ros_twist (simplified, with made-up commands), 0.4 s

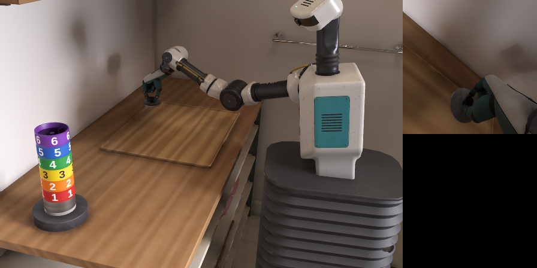R 696 -448 885, 0 0 -100, 100 -3 0, 4, tips 15 33 124, 17 61 125, 6 44 69, -10 40 60, -21 39 55. Base. Camera 184 1258 1543, 15 -90 -42, -98 -19 4

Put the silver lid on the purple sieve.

twist: {linear: {x: -0.005, y: 0.003, z: 0.105}, angular: {x: -0.01, y: 0.00, z: -1.22}}
gripper: {position: 0.000}
thumb: {thumb_x: 0.000, thumb_y: 0.000, thumb_z: 0.000}
index: {index_x: 0.000, index_y: 0.000, index_z: 0.000}
middle: {middle_x: 0.000, middle_y: 0.000, middle_z: -0.007}
ring: {ring_x: 0.000, ring_y: 0.002, ring_z: -0.007}
little: {little_x: -0.001, little_y: 0.003, little_z: -0.005}
cmd_vel: {linear: {x: 0.000, y: 0.000}, angular: {z: 0.000}}
